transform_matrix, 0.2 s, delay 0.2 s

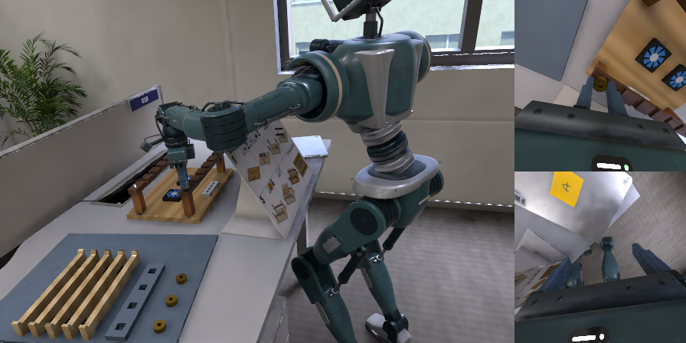R 326 -133 209, 0 0 -100, 0 -100 0, 110. L 301 505 130, 0 0 -100, 84 -55 0, 24. Base. Camera -602 930 605, 71 -55 -43, -64 -76 -9
right matrix: 1.000 0.000 0.000 0.326 0.000 -1.000 0.000 -0.133 0.000 0.000 -1.000 0.209; gripper: 0.110
left matrix: 0.548 0.837 0.004 0.301 0.837 -0.548 -0.001 0.505 0.002 0.004 -1.000 0.130; gripper: 0.024
base: 0.000 0.000 0.000

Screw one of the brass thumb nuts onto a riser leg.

right matrix: 1.000 0.000 0.000 0.327 0.000 -1.000 0.000 -0.133 0.000 0.000 -1.000 0.209
left matrix: 1.000 0.030 0.007 0.302 0.031 -1.000 -0.005 0.505 0.007 0.005 -1.000 0.130; gripper: 0.016
